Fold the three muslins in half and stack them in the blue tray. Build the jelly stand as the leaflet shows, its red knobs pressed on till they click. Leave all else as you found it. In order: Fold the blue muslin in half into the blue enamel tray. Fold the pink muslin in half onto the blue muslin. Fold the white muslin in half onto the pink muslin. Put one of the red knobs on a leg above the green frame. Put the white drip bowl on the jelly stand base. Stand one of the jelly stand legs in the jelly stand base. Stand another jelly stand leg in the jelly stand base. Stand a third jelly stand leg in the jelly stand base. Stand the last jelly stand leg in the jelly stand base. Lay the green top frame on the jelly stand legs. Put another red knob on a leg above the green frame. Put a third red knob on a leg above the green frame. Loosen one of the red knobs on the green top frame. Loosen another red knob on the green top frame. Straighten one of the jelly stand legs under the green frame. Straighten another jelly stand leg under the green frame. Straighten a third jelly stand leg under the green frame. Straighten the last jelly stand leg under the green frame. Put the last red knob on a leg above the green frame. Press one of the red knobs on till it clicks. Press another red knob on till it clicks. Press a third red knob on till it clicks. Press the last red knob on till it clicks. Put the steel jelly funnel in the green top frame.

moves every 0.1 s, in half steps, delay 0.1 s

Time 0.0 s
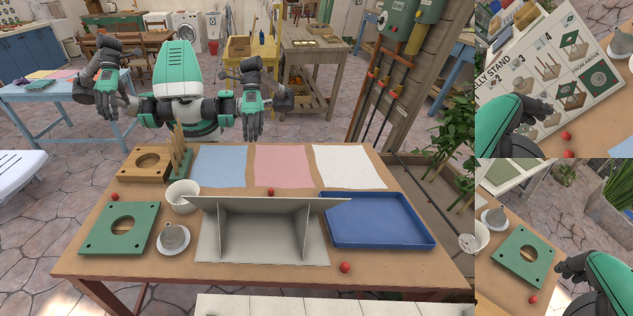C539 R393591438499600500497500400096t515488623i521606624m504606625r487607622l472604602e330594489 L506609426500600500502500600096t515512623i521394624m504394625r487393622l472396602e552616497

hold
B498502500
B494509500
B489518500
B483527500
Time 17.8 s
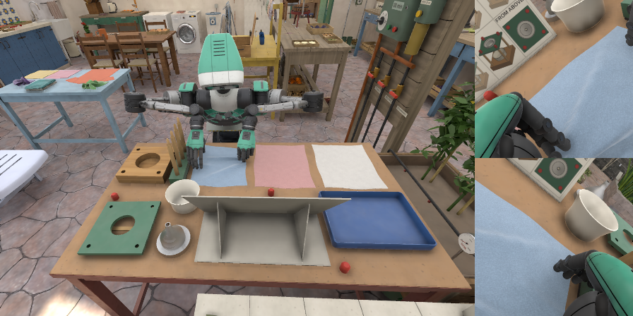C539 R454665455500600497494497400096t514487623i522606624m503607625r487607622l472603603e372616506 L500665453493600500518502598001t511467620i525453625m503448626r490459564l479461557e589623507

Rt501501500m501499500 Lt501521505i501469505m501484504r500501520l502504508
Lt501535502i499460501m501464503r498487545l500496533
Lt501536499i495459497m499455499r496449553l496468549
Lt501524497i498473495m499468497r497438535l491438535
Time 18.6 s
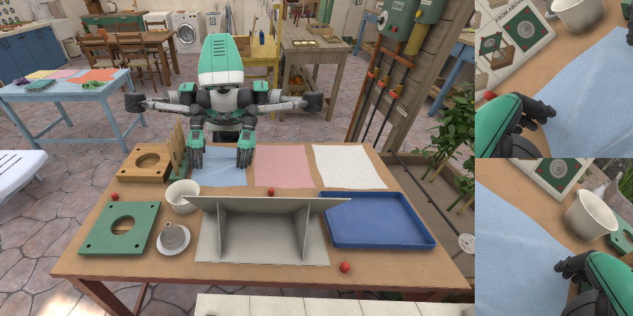C539 R454665455500600497494497400096t515488623i522606624m504606625r487607622l472605602e372616506 L500665453493600500518502598096t514512623i522398626m504398627r487401623l471402605e589623507

Ll501497498
L500502500497500499500
L501508502491500499500
L501516502485500499500
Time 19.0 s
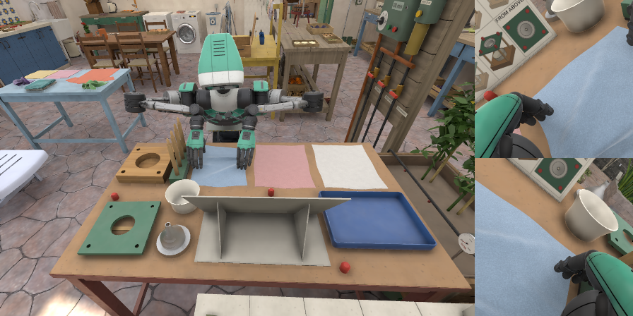C539 R454665455500600497494497400096t515488623i522606624m504606625r487607622l472605602e372616506 L500665453493600499518502598096t515512623i521395624m504394625r488393622l472396602e589623507

L501520502
L500518500
R500498500 L500512500
L499506503
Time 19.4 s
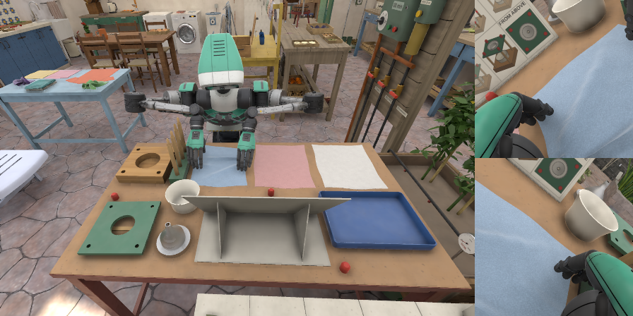C539 R454665455500600497494497400096t515488623i522606624m504606625r487607622l472605602e372616506 L500669453493599492518509598096t515512623i521395624m504394625r488393622l472396602e590625508

L498502507
L497502510
L495502515t501501500
L495502521
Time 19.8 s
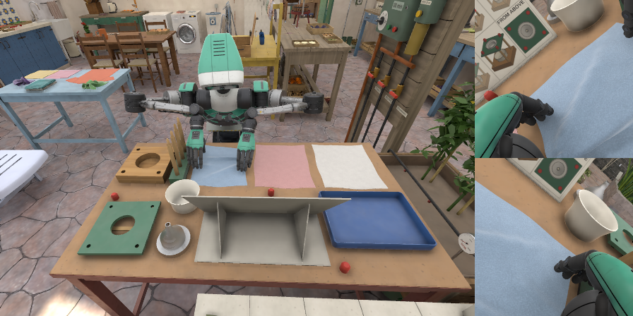C539 R454665455500600497494497400096t515488623i522606624m504606625r487607622l472605602e372616506 L500669454493599492518509598096t514511623i521395624m504394625r488393622l472396602e590626508

L495502526
L495502526t503503499
L494502524e499490503
L495502521t503505499e499492503
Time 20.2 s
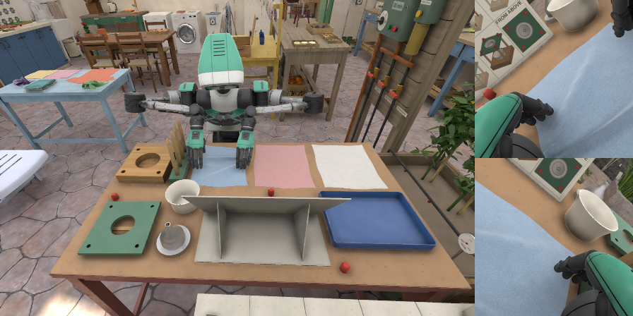C539 R454665455500600497494497400096t515488623i522606624m504606625r487607622l472605602e372616506 L499669458493599493518509598096t514510624i521395624m504394625r488393622l472396602e590625508

L496500517
L498498511t502504498
L500492506
L502484499500500500500
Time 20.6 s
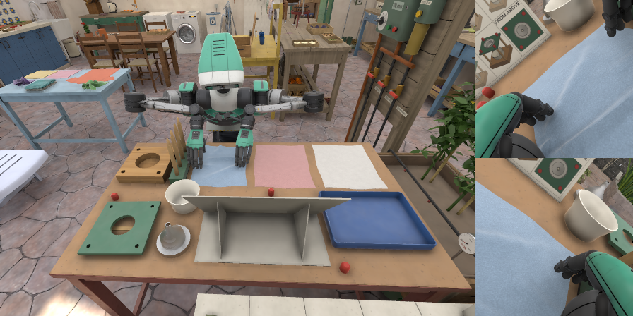C539 R454665455500600497494497400096t515488623i522606624m504606625r487607622l472605602e372616506 L498669461493599493518508598096t517513622i521395624m504394625r488393622l472396602e591624509

L505478485504500499500t499499501
L504478473508500499500
L503482464510500498500t499498501
L502490467508500499500
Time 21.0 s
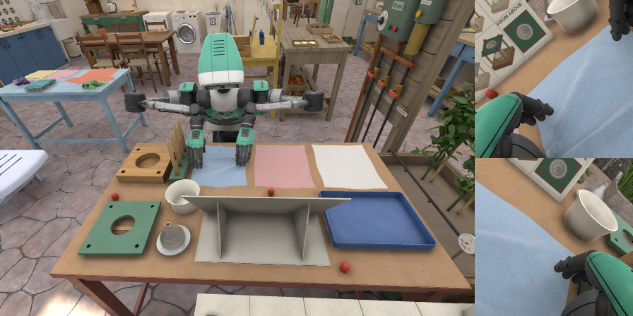C539 R454665455500600497494497400096t515488623i522606624m504606625r487607622l472605602e372616506 L499665457494600496518505598096t516514623i521395624m504394625r488393622l472396602e589623507

Lt499499500
hold
hold
L500500500
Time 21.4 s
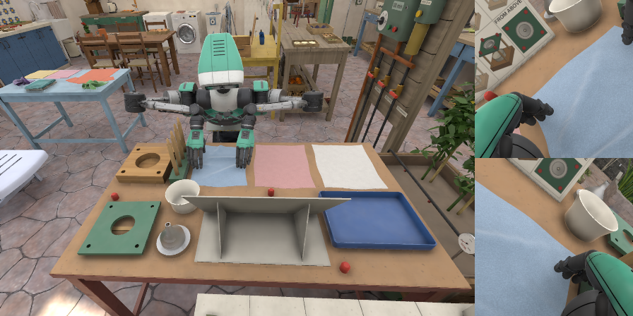C539 R454665455500600497494497400096t515488623i522606624m504606625r487607622l472605602e372616506 L499665454494600499518502598096t515512623i521395624m504394625r488393622l472396602e589623507

hold
hold
hold
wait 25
R500506500500496500500 L502504495
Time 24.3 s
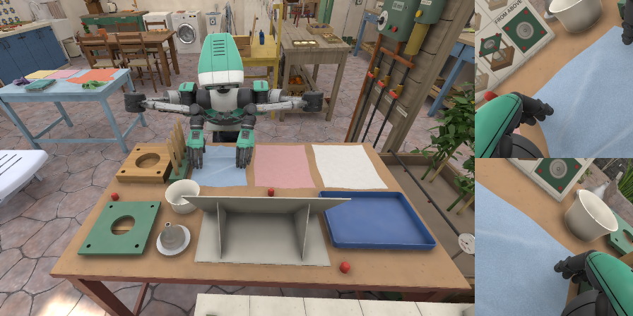C539 R454665455500600497494497400096t515488623i522606624m504606625r487607622l472605602e372616506 L499665454494600499518502598096t515512623i521395624m504394625r488393622l472396602e589623506

R500512500500492500500 L502510489
R500516500500490500500 L501516487
R500518500500492500500 L499518487
R501518502500494500500 L501518491498500501500
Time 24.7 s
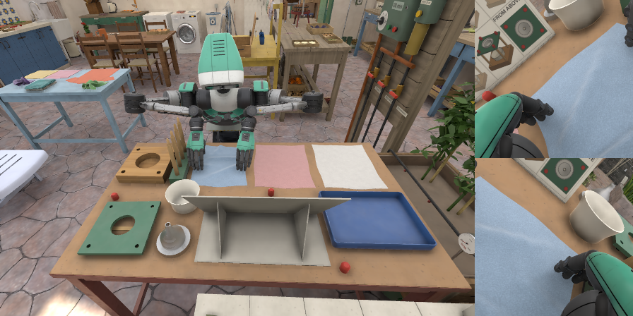C539 R454668455500600497500497400096t515488623i522606624m504606625r487607622l472605602e371618506 L500668452494600499518502598096t515512623i521395624m504394625r488393622l472396602e588624506

R501516502 L500516496
R500512500 L500512500
R500508500 L500508500
L500504500
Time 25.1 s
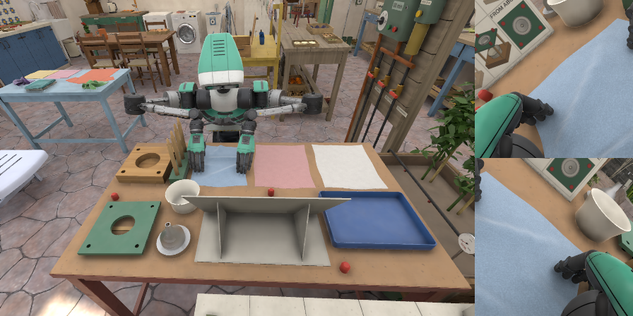C539 R454670455500600497501497400096t515487622i522606624m504606625r487607622l472605602e371619506 L500670451494600498518503598096t515512623i521395624m504394625r488393622l472396602e588625506

hold
Rt501500500m500501500
Rm500501501
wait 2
Rt501501500
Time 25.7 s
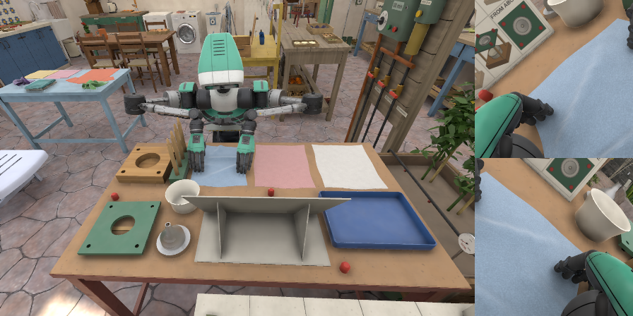C539 R454670455500600497501497400096t515488622i522606624m504606626r487607622l472605602e371619506 L500670451494600498518503598096t515512623i521395624m504394625r488393622l472396602e588625506

Rt501509501i499494501m500495500r500494500l500496502 Lt500489502i500505501m500506500r500506500l500504502
Rt500515502i499489502m500489500r500489500l501492504 Lt500483502i500511501m500511500r500511500l500508504
Ri500488501m500488500r500489500l501492504 Lt500483501i500511500m500513500r500512500l500508504
Ri500488500m500487500r500489500 Lt500496501i500508499m500513500r500512500l500507504
Rt500509502i500490500m500487501r500489500l500494503 Lt500501500i500508499m500513500r500512500l501509504
